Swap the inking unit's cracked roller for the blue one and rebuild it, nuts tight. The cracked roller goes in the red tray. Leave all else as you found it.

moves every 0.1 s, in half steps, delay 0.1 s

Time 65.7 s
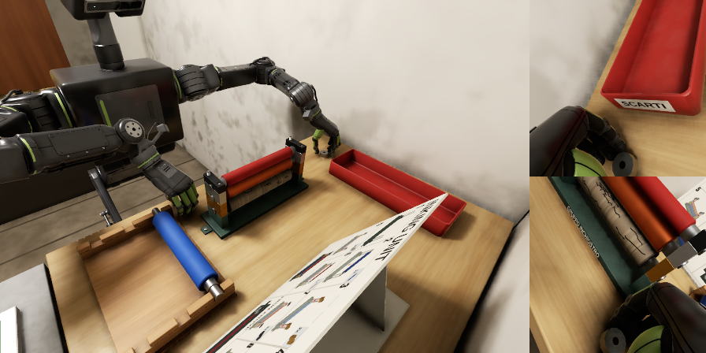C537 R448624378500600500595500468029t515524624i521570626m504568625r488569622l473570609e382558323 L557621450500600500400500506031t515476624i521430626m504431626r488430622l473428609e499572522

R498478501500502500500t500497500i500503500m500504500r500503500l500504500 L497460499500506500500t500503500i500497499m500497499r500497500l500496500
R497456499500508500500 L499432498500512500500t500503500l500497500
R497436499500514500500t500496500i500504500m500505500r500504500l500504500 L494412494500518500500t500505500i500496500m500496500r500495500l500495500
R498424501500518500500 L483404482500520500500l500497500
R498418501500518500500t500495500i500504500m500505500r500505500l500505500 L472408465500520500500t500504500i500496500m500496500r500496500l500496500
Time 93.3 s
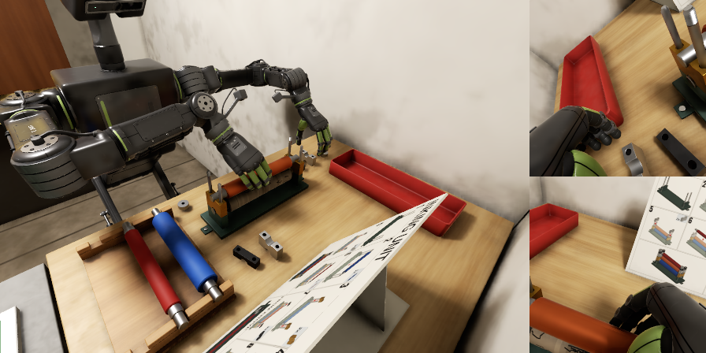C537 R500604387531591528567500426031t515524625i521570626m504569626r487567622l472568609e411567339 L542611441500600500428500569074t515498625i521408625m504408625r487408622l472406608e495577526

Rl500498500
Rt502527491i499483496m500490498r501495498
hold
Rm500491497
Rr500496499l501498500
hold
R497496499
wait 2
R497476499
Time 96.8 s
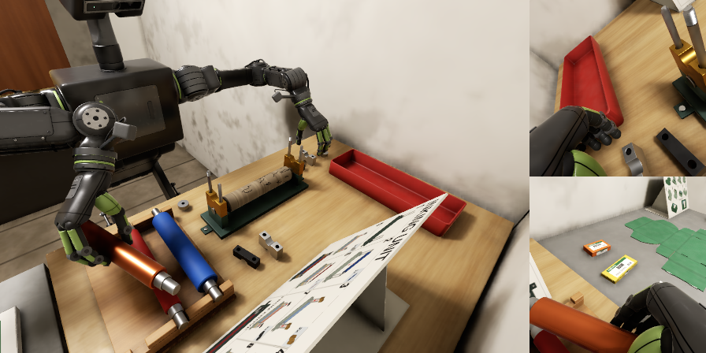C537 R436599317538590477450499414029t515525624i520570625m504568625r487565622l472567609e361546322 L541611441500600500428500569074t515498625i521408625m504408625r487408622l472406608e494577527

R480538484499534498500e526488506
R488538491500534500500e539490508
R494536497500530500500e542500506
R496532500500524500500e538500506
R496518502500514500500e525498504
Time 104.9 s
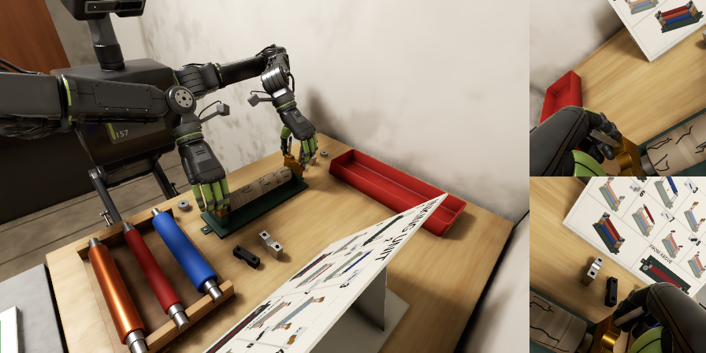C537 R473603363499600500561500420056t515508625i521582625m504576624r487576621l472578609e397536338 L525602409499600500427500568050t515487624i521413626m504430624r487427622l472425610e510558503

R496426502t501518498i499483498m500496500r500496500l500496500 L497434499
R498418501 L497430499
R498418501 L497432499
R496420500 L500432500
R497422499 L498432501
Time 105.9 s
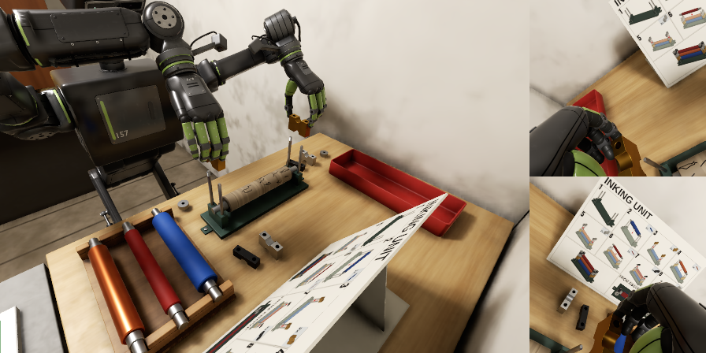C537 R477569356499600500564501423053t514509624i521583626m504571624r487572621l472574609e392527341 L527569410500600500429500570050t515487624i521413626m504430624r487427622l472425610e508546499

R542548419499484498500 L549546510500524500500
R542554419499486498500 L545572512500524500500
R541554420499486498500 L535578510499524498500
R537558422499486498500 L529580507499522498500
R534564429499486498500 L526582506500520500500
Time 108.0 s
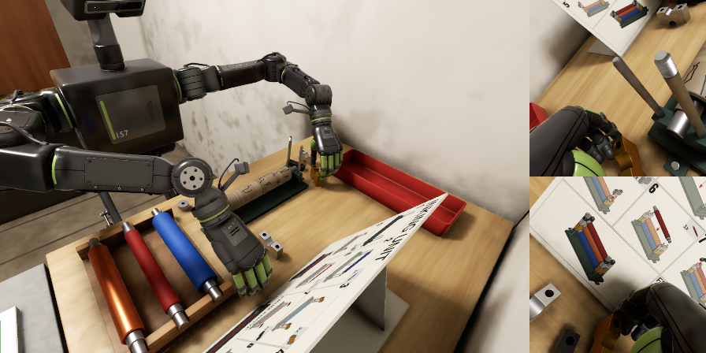C537 R495618323500600499579500438054t515509624i521583626m504571624r487572621l472574609e399558331 L546616414500600499472500596050t515488624i521413625m504430624r487427622l472425610e509564505

Rt500497500i500504500m500505500r500505500l500505500 Lt500504500i500495500m500495500r500495500l500494500
Rm500503500 Lm500496500r500496500l500496500
Rt500501500i500499500m500508501r500507500l500507500 Li499500500m500491501r500492500l500492500
Rt500503500m500508501r500509500 Li500504500m500491501r500492500
Rt500501500i500501500m500509501r500510500l500509500 Lt500503500i500503500m500489501r500491500l501495500
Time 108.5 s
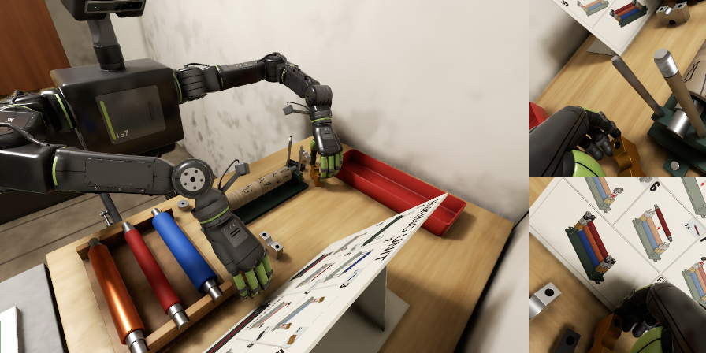C537 R495618323499600500579500438062t515506624i521586626m504580625r487580622l473582609e399558331 L546616413500600500472500596062t515492624i521409625m504421625r487419622l472415610e509564505

Ri500502500 Lt500502500i500502500l501498500
Rm500503500 Ll500497499
hold
R497496499t500498500i500503500m500503500r500503500l500502499 L498494501
R498486501 L498474501
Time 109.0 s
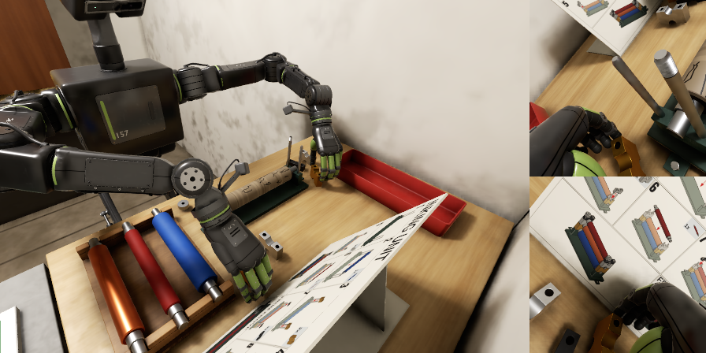C537 R495618323499600500579500438066t515506624i521587626m504587625r487588622l473589609e399558331 L546616413500600500472500596067t515494624i521412625m504413625r487412622l473413610e509564505

R496474502t500496500i500504500m500504500r500504500l500504499 L498450501
R496468502m500503500l500502500 L497420499
R496468500l500501500 L496400497e501474490
R497478499 L493390495e500466488
Rl500501500 L484392493499496503500t500499500r500501500l499497499e502466483
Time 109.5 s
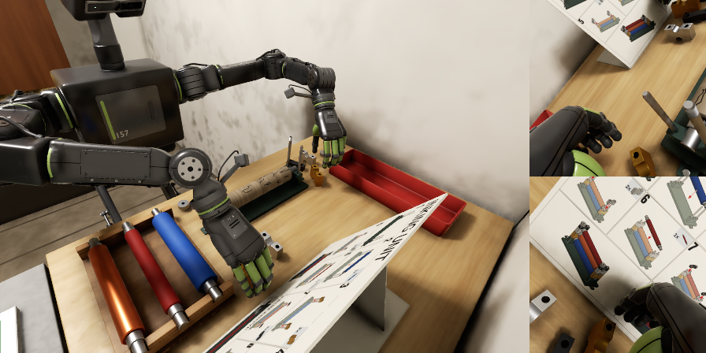C537 R495612323499600500579500438074t515502624i521592626m504591625r487592622l473593608e398555331 L546601414500600499472500596066t515494624i521412625m504413625r487412622l473414610e509561505

L461410478496490509500i500502500m500501500l499496499e501472486
L438432463492482514500i500499500m499500500r500502500l499499499e501476486
L419462453490478519500t500491500i500503500m500502500e500480488
L409486447489474522500t500497500i500504500m500503500r500503500l500502500
L406496447489474522500t500492500i500505500
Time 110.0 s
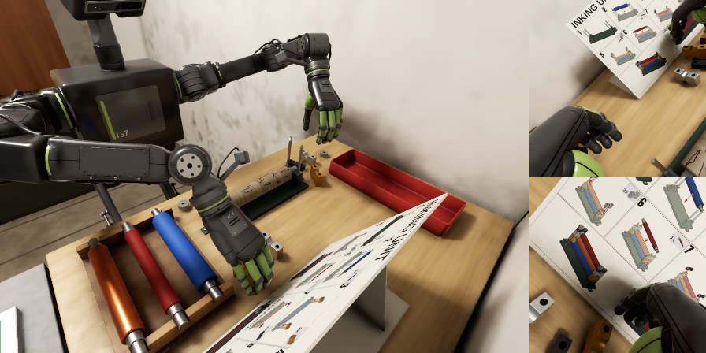C537 R495611323499600500579500438075t515502624i521592626m504592625r487592622l473592608e399555331 L533580406490599494461502592063t515491624i521413625m504413625r487414622l472413609e510554501

L406500447487474521500t500501500m500503500r500503500l500502500
L406502447487474521500t500491499i500504500
L406508447488474523500t500501500i501500500m501500500r500502500l500502500e504480475
L417530452488476520500i500501500m500502500l500501500
L433558462491480516500
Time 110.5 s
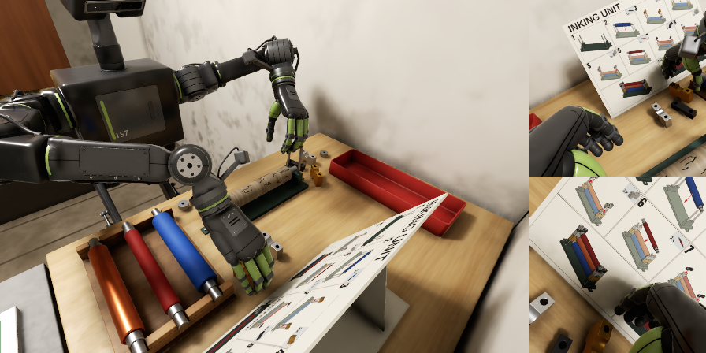C537 R495611323499600500579500438075t515502624i521592626m504592625r487592622l473592608e399555331 L508581391474594479440502580050t515483624i521419626m504417625r487417622l472415609e511550496

L458584478494488510500
L481596490
L493590499499498503500e509526495
L496574502e506520494
L496556502e505518497
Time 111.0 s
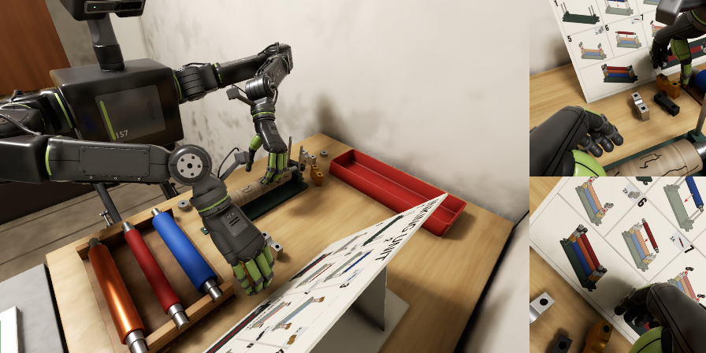C537 R495611323499600500579500438075t515502624i521592626m504592625r487592622l473592608e399555331 L499604385468591472433499574053t515487624i521419626m504419625r487418622l472416609e513555491

L496540502e504516495
L498520501e503510496
L497506499e502502499
hold
Lt500494500i500506500m500506500r500506500l500505500
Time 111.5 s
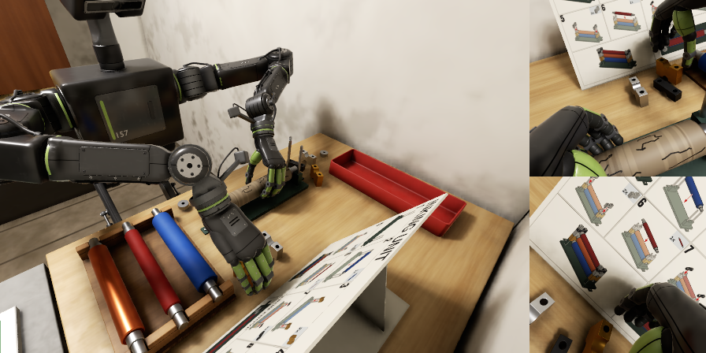C537 R495611323499600500579500438075t515502624i521592626m504592625r487592622l473592608e399555331 L499612385468591472432499574053t515487624i521419626m504419625r487418622l472416609e514557491

Lt500488500i500512500m500512500r500512500l500511500
Li500512500m500512500r500512500l500511500
Lt500501500i500501500m500501500r500506500l500506500
Lt501490498i500505499m500501499r500502499l500500499
Lt502477494i500510497m500503498r500503499l501500500
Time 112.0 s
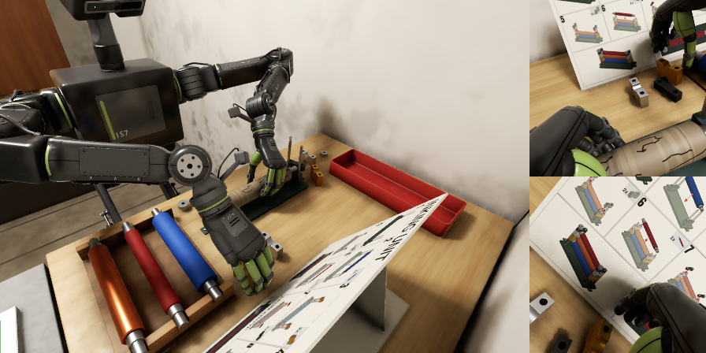C537 R495612323499600500579500438075t515502624i521592626m504592625r487592622l473592608e399555331 L499612385469591472432500574041t515482625i521426626m504426626r487428622l472427609e514557491

Lt503470491i500515496m500507497r500504499l500501500
Lt502473492
Lt502471492i499518496m500510498
hold
Lt502471491r501505499
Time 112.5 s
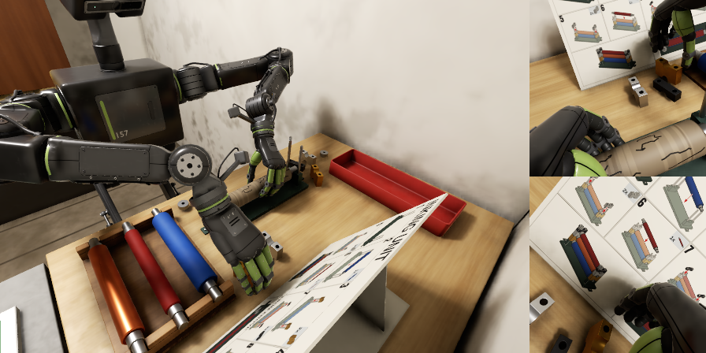C537 R495611323499600500579500438075t515502624i521592626m504592625r487592622l473592608e399555331 L499612385468591472433500574038t515479624i521426625m503426626r487427622l472426609e514557491

L496494502m501510497
L496478502
L498456501
L498426501
L498406501
L499400498e491466505
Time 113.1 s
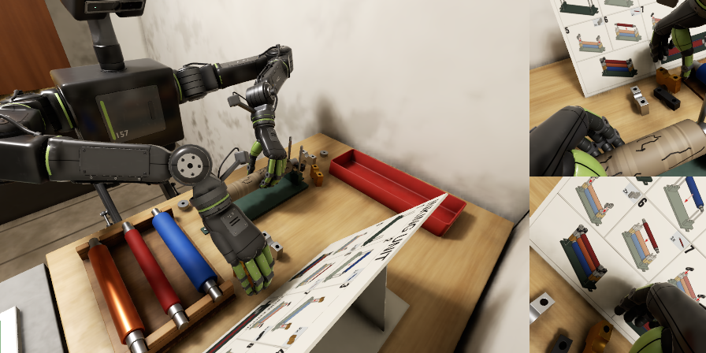C537 R495611323499600500579500438075t515502624i521592626m504592625r487592622l473592608e398555331 L499602385468591472432499574038t515479624i521426625m504426625r487428622l472426609e513555492

L499402498e490464499
L499398498e490464499
L500394500e490464494
L504390500499498498500e490464494
L515392503499496498500e491468491
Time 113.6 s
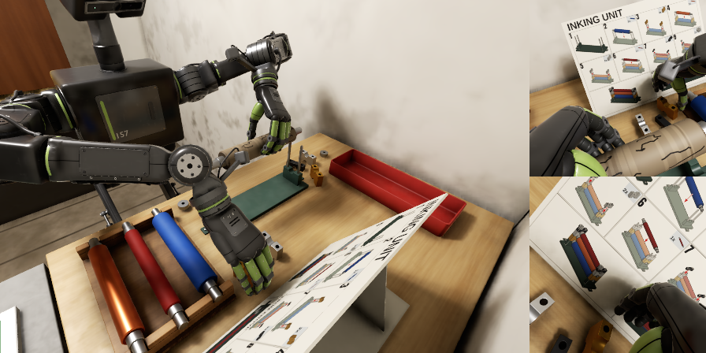C537 R495611323499600500579500438075t515502624i521592626m504592625r487592622l473592608e399555331 L499573385469591471432500573038t515479624i521426625m504427625r487428622l472426609e510544492

L542410506500492500500e493476495
L570434511500486500500e496488500
L593464515499482498500l501502500e499502503
L601484517501482497500e502508504
L604496518501480497500e504510503
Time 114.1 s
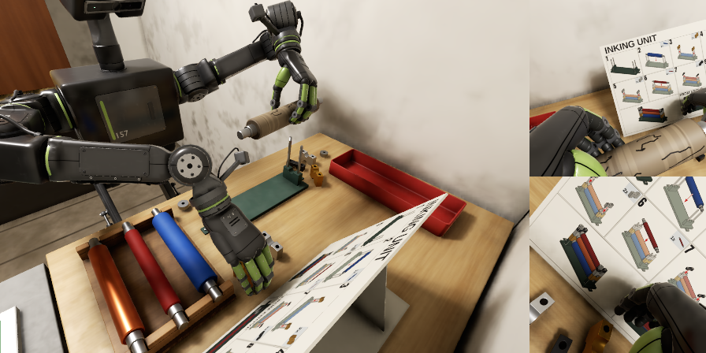C537 R495612323499600500579500438075t515502624i521592626m504592625r487592622l473592608e399555331 L516560388472590468425500566037t516479624i521426625m504427625r487428622l472427609e509542492

L603498516499480498500e504510500
L603500516499478498500e504508495
L600498516501478497500e503502489
L600498516500476496500e505500484
L601500517500472496500e506500478
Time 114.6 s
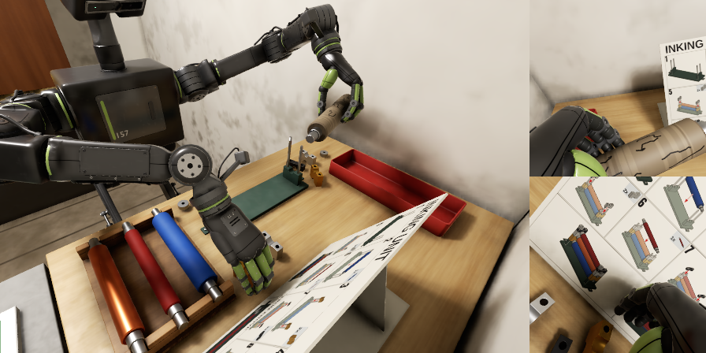C537 R495611323499600500579500438075t515502624i521592626m504592625r487592622l473592608e398555331 L548561392481591462412501548037t516479624i521426625m504427625r487428622l473427609e510544490

L600502516498468496500e504496475
L597502515498464496500e504494470
L597502515500464496500e505494463
L595502514500464496500t500470491m500509498e505494456
L593504515501462497500e505496447
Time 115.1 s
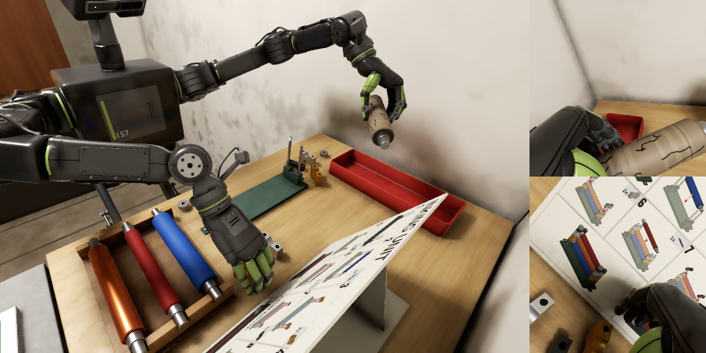C537 R495611323499600500579500438075t515502624i521592626m504592625r487592622l473592608e398555331 L574563396494591458402503522037t516479624i521426625m504427625r487428622l473427609e511543484

L587506513498462496500e505498443
L575516511498464496500e504502445
L558526509500464496500
L540538506500462496500
L524550503500462496500
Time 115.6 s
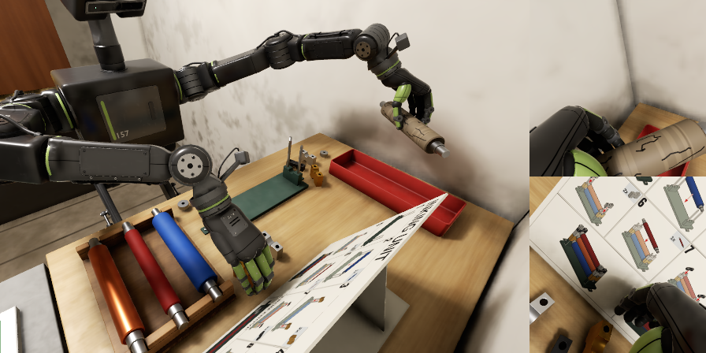C537 R495611323499600500579500438075t515502624i521592626m504592625r487592622l473592608e398555331 L596569400509590458401505488037t515479624i521427625m504427626r487428622l473427609e513543471

L510560501500464496500
L498566501501464497500
L494572501499462498500
L492570498498462496500
L493570499499464498500
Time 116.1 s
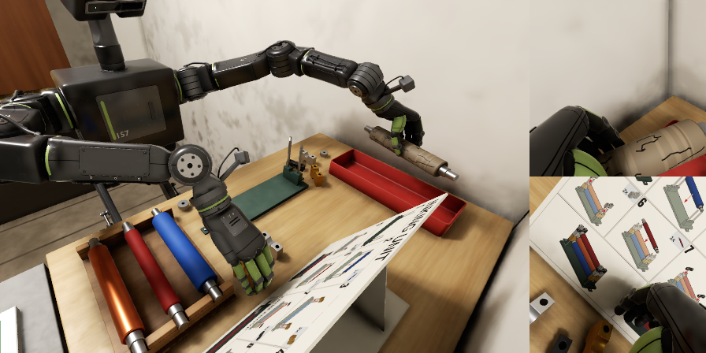C537 R495611323499600500579500438075t515502624i521592626m504592625r487592622l473592608e398555331 L599588400525590464411506455037t515480624i521427625m504427626r487428622l473427609e514548466

L491566500499466498500
L494552501501472497500
L494534501501482497500
L494514501500492500500
hold
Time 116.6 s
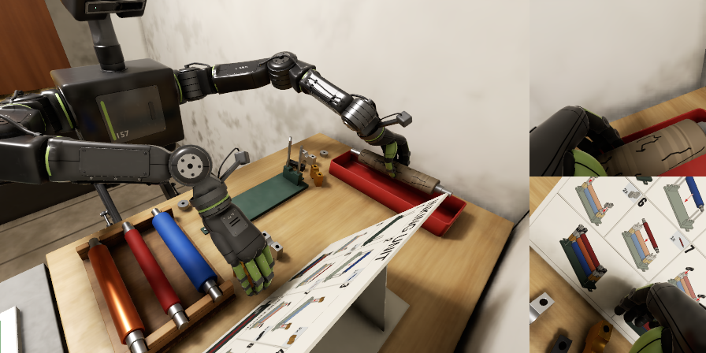C537 R495612323499600500579500438075t515502624i521592626m504592625r487592622l473592608e398555331 L599604400535589471424508435037t515480624i521427625m504427626r487428622l473427609e515554458

hold
L496490500500500500500
hold
L497500499501500502500
L501516497504502503500
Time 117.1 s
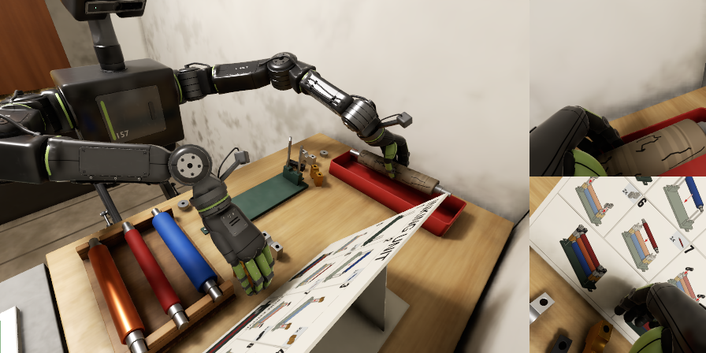C537 R495611323499600500579500438075t515502624i521592626m504592625r487592622l473592608e398555331 L599605400534589471425507435037t515480624i521427625m504427626r487428622l473427609e515555457

L501530497504502503500
L498540501
L496538502
L496530502l499501500
L496522502
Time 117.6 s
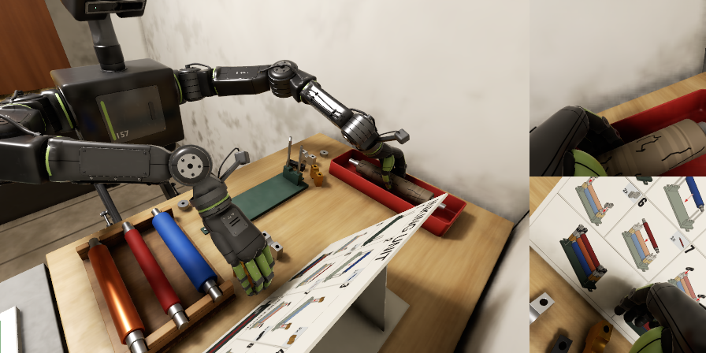C537 R495612323499600500579500438075t515502624i521592626m504592625r487592622l473592608e398555331 L599616399532590472424507435038t515480624i521427625m504427626r487428622l472427609e515561455

L495516503
L494508501
L496500500
hold
L496500502
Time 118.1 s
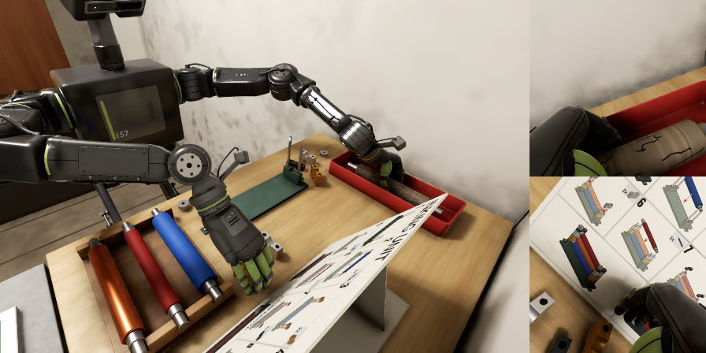C537 R495611323499600499579500438075t515502624i521592626m504592625r487592622l473592608e398555331 L599618399533590472424507435037t515479624i521427625m504427626r488428622l472427609e516562454

Li500517496m501509497l501502500
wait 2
R497486499501510497500i500499500r500499500
R496474500503520494500t500501500i500501500l499500500 L497502499t500477494i500513497m500506498r500503499l500501500
R494470501504528491500t500509500i500497500m500498500 Lt500492499i500504500m500502500r500501500
R494474501503534489500t500502500i500498500r500499500 Lt500501500i500499500m500499500r500499500l500499500
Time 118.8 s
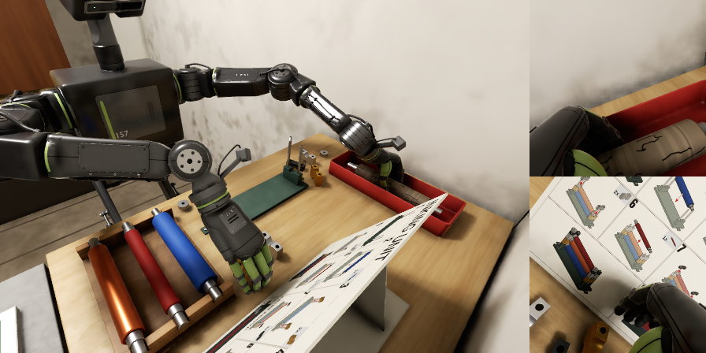C537 R495608323502600501572499431074t515503624i521592626m504592625r487592622l473591609e398553332 L599618399533590472424507435038t516480625i521427625m504427625r488428622l472427609e516562454

R490478503501536490500t500508500i500495500m500497500l500501500 Lt500503500i500497500m500497500r500496500l500496500
R484480504502536492500t500499500i500501500m500500499r500498500l500501500 Lt499500500i500499500m500499500r500498500l500498500
R474484510504534491500t500497500i499500500m500499500 Lt500502500i500498500m500497500r500497500l500497500
R464488513503534489500t500497500m500499500r500498500l500499500 L496490500t500504500i500498500m500497500r500496500l500495500
R455492514503534489500i500499500e485480497 L494468501500502500500t500503500
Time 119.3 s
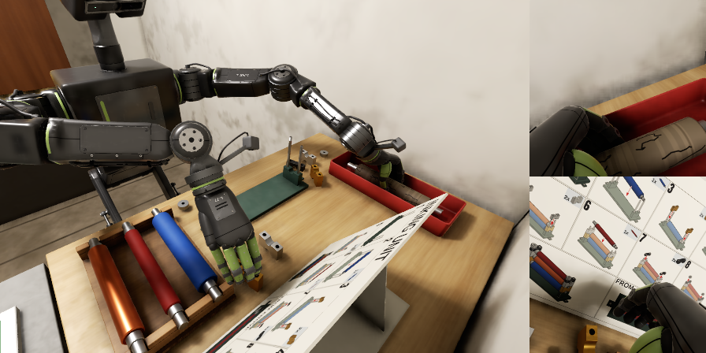C537 R491604325512599501546496411068t515506625i521589626m504589625r487590622l473590609e397548332 L599619399532590472424507435044t515483625i521424626m504424625r488425622l473423609e516562454

R451496515504536491500t500499500i500501500r500498500 L490448503502506499500i500498500m500498500r500497500l500496500
R449498519504536491500t501507500i500497500m500498500 L479440507504516500500
R451500518504534491500t500501500l499502499 L467444511507528501500t500501500i500498500m500498500r500498500l500498500
R452500520504534491500t500508500i500496500m500497500 L461460512509534500500
R452498520504536491500t500499500i500499500m500499500r500499500l499502499 L458478512510536497500t500502500i500498500m500498500r500498500l500499500
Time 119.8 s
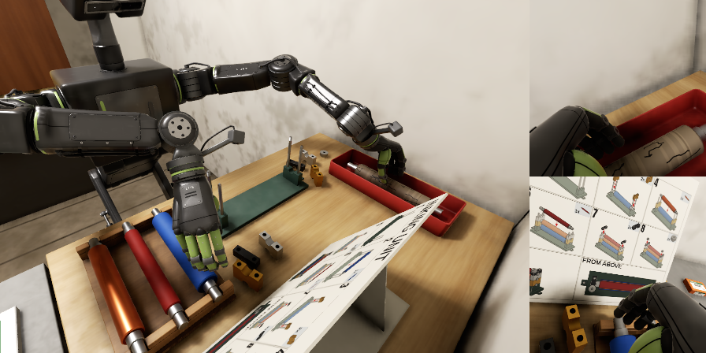C537 R480603329521598499518495402063t515509625i521587626m504587625r487588622l473587610e392545331 L595608400529591471417509445049t515486625i521421626m504421625r488421622l473418609e516556462

R452498517504536491500 L456490511508536498500m500499500l500499500
R454498516504536491500i500499500m500499500r500498500l500499500 L456494511509536500500t500502500i500498500m500499500r500498500l500498500
R457498517504534491500t500499500l499502499 L456496511509536500500m500499500
R459500516503534489500i500501500m500499500r500498500 L457498513509536500500t500502500i500498500m500498500r500498500l500498500
R460500515503536489500t500508500i500497500m500498500 L457498513509536500500l500499500
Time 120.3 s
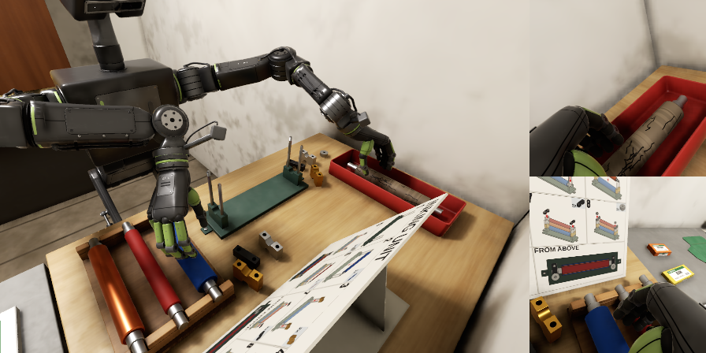C537 R469603333528596494485498401061t515509625i521585626m504585625r487586622l474582611e390544330 L584605403521593471404514476054t515488625i521419626m504419625r487418622l473416609e515554479

R465498515504536491500t500499500i500501500m500499500l499503498 L458496512509534500500t500502500i500498500m500498500r500498500l500499500
R467500514504534491500t500509500i500495500m500497500r500499500l499503498e504488507 L456496511509534500500
R470502512504534491500t500499500i501500500m500499500r500498500l499502498e504478511 L456496511509536500500t500502500i500498500m500498500r500498500l500499500
R480504509504534491500t500507499i500497500m500498500e512484514 L457496513509536500500l500499500
R489506506504536491500t500497500i500499500m500499500l499502499e518488515 L458496512509536500500t500502500i500498500m500498500r500498500l500498500
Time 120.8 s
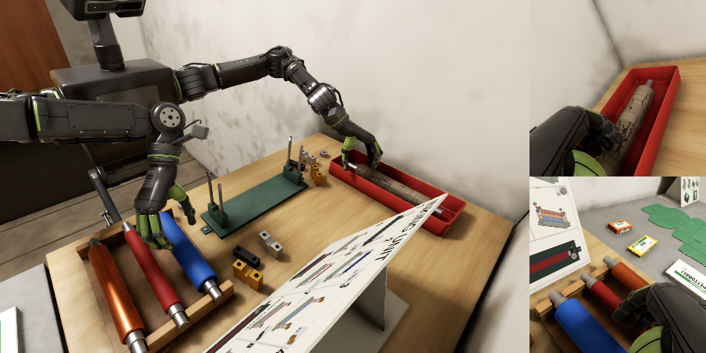C537 R460603336535593486454504411053t515515625i521582626m504583625r487584622l473584611e390541331 L572605406513596474402516510059t515490625i521416626m504416625r487416622l473414609e513556493

R495508503504536491500t500497500i500499500r500499500l499500500e521486518 L457498510511536499500
R496508502504534491500t500497500e520484519 L456498511511536499500t500502500m500498500r500498500l500499500
R498512501502528492500r500499500e518494513 L456496511509534500500r500499500l500499500
R498512501502522492500e515504506 L456496511509536500500t500502500i499498500m500498500r500498500l500499500
R497508499502514495500 L456496511509536500500r500499500l500499500
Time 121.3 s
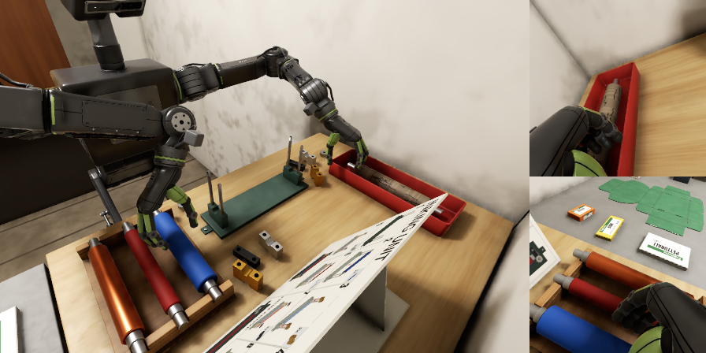C537 R459606337537590478430511430054t515513625i521581626m504582625r487582622l472584610e395538335 L561606409506598479411515542063t515493625i522414626m504414625r487413622l473411609e510559502

L456498511509536500500t500502500i500498500m500498500r500498500l500499500
L456496511509536500500
L457496510509536500500t500502500i500498500m500498500r500498500l500498499
L464498509509534500500
L472500507511534499500t500502500i500498500m500498500r500498500l500498499
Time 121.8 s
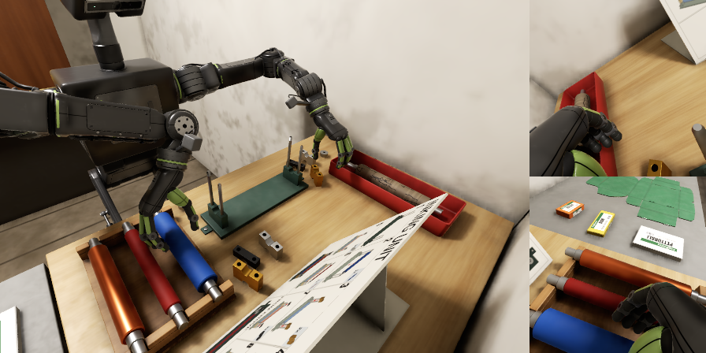C537 R459607337537590476426514434054t515513624i521581626m504582625r487582622l472584610e396539335 L550605412501599486430511570068t515495625i521412626m504411625r487411622l473410609e508562508

L481504503511536499500l500499500
L491506500509536500500t500502500i500498500r500498500
L496506497508536498500m500499500l500499500
L497506499508536498500m500499500
L497508499509530500500
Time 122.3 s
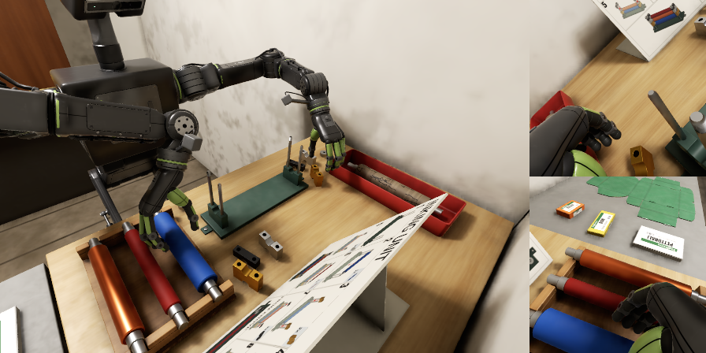C537 R459607337537590476426514434054t515513624i521581626m504582625r487582622l472584610e396539335 L546607413500600495456504590073t515497625i521409626m504409625r487408622l473407608e508562508

L497510499506524499500e506490485
hold
hold
L498498501500500500500
hold
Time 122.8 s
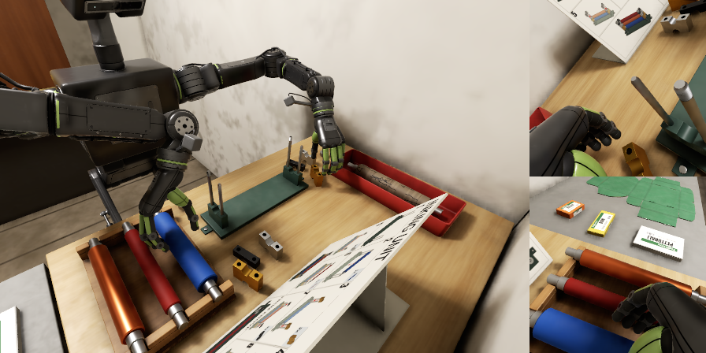C537 R459607337537590476426514434054t515513624i521581626m504582625r487582622l472584610e396539335 L546609413500600499473500596074t515498625i521409626m504409625r487408622l473407608e509560505

L497498499
hold
hold
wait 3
R500514500
R502526499
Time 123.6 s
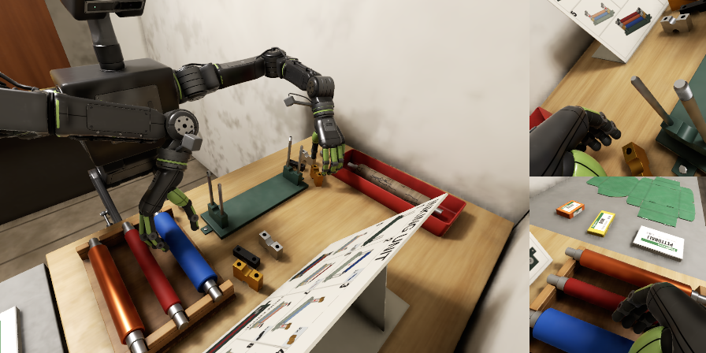C537 R459607337537590476426514434054t515513624i521581626m504582625r487582622l472584610e396540335 L546609413500600500473500596074t515498625i521409626m504409625r487408622l473407608e509560505

R499534498
R497534499
R496530502
R498524501
R497514499
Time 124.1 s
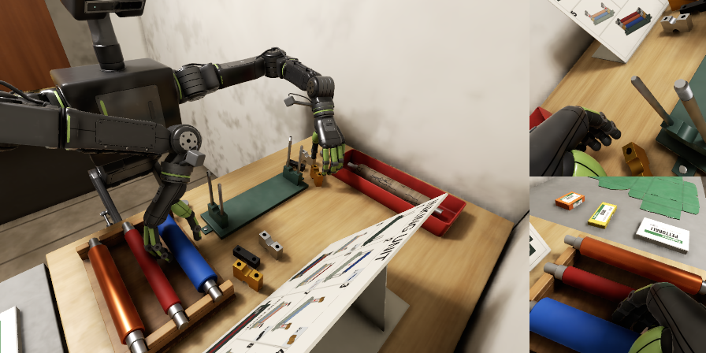C537 R459616337537590476426514434054t515513624i521581626m504582625r487582622l472584610e398544334 L546610413500600500473500596074t515498625i521409626m504409625r487408622l473407608e509560505

hold
hold
Rt500512500i500488500m500488500r500488500l500490500
hold
R497498499t500511500i500488500m500489500r500488500l500491499
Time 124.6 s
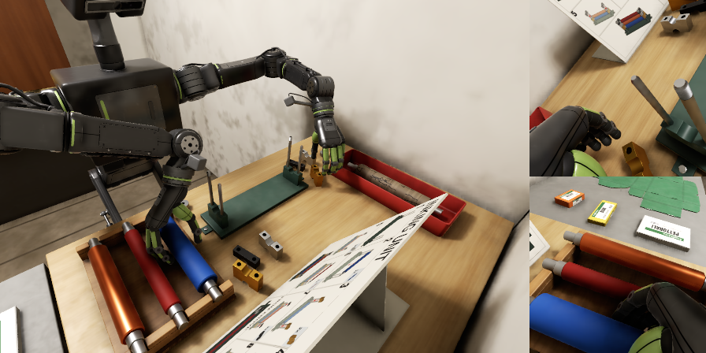C537 R459618337537590476426513434041t515519625i521576626m504575626r487575622l472578610e398545334 L546609413500600500473500596074t515498625i521409626m504409625r487408622l473407608e509560505

Rt500504499i500497499m500500499r500496500l500495499
Rt501517496i500493498m500499498
Rt502528491i499488496m500496497r501497499l500499500
Rt503530491i499485496m500493498r501496499l500498500
R497496499500500500500t502530491i499482496m500490498
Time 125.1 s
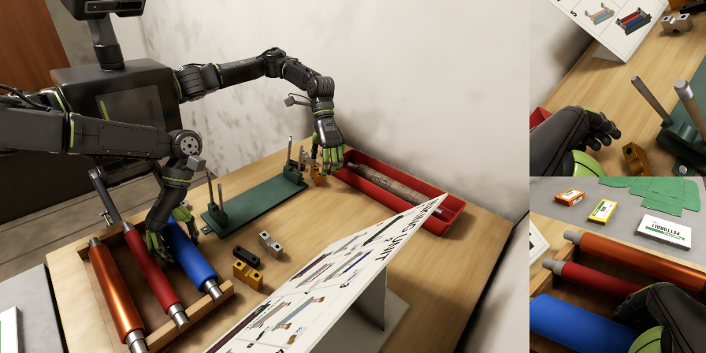C537 R460618337537590477426514434037t515521624i521574625m504573625r487571622l472573609e398545334 L546610413500600500473500596074t515498625i521409626m504409625r487408622l473407608e509560505

Rl501497500
hold
Rr500495499
hold
hold
R498494501
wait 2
R496474502500500500500
R496452502500498500500
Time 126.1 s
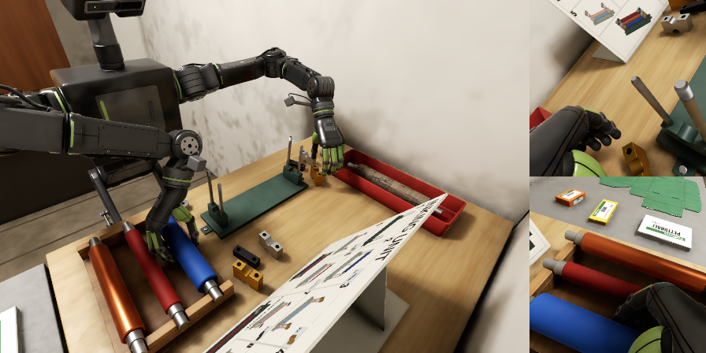C537 R460617337537590477426513434037t515521624i520573626m504572625r487570622l472572609e398544334 L546610413500600500473500596074t515498625i521409626m504409625r487408622l473407608e509560505

R496432500497486499500
R494420501497472499500
R495416498497464499500
R496420500496464500500
R502424504496464500500
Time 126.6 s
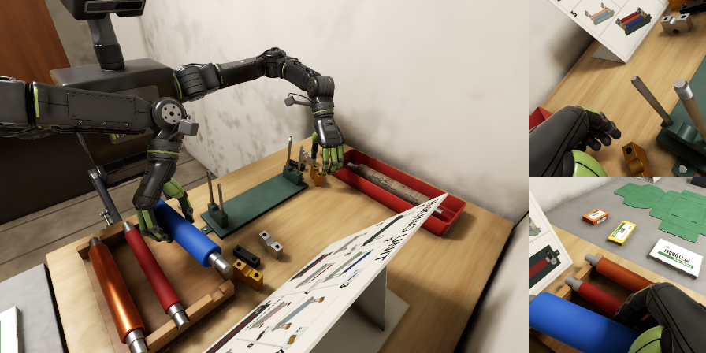C537 R459598337542589484444512418037t516521624i520573626m504572625r487569622l472571609e388534334 L546609413500600500473500596074t515498625i521409626m504409625r487408622l473407608e509560505

R509428511496464500500
R516440521497464499500
R525448529497464499500e492478511
R537460541496464500500e510482518
R548470554496464500500t500530491i501482496m501492498l500498500e525488520
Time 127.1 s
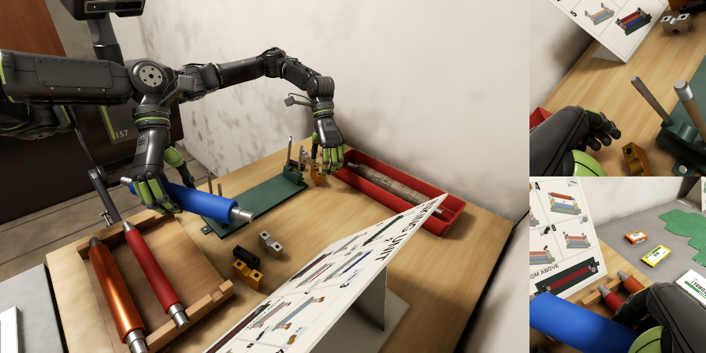C537 R466584344545589496475508404037t516521624i520573626m504572625r487569622l472571609e384528336 L546610413500600500473500596074t515498625i521409626m504409625r487408622l473407608e509560505

R555480563497464499500e537496521
R559482566496464497500e542498522
R560484567496464497500e544500526
R560484567497464499500e542502527
R555484563497464499500e540504526
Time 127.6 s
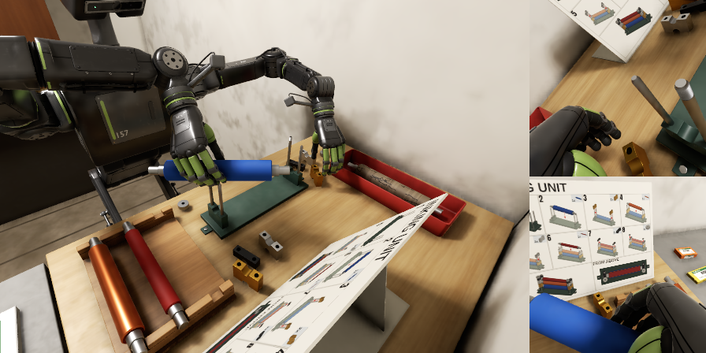C537 R481580360545589507505506400037t515520624i522573626m504572626r487569622l472571609e392528341 L546610413500600500473500596074t515498625i521409626m504409625r487408622l473407608e509560505

R550484561497464499500e535504522
R542486555497464499500e529506516
R534486550496464497500e523506512
R528488546496462497500
R525488546497462499500
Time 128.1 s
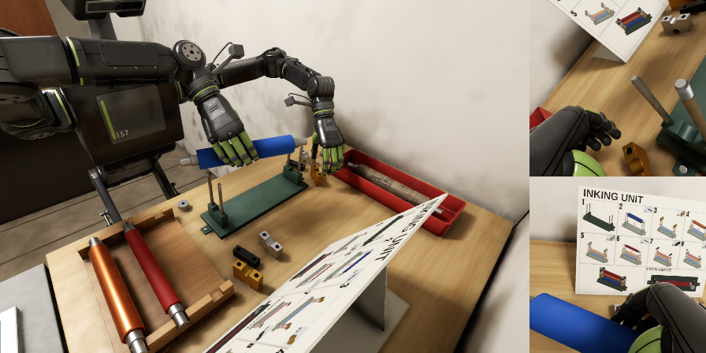C537 R495578377540590520541502409037t515520624i522573626m504572626r487569622l472571609e401529346 L546610413500600500473500596074t515498625i521409626m504409625r487408622l473407608e509560505

R521490543497464499500
R517498539496466497500
R514522533497470499500
R509548525497478499500
R504570511497488499500
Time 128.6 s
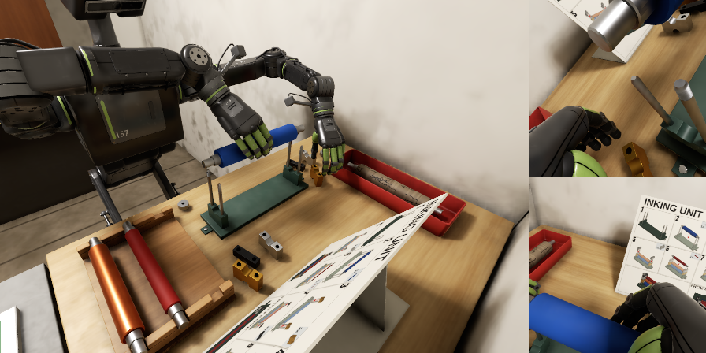C537 R499582387533590528564500423037t515520624i522573626m504572626r487569622l472571609e404533346 L546609413500600500473500596074t515498625i521409626m504409625r487408622l473407608e509560505

R499582503
R496584500
R496578500
R496556500
R496534500
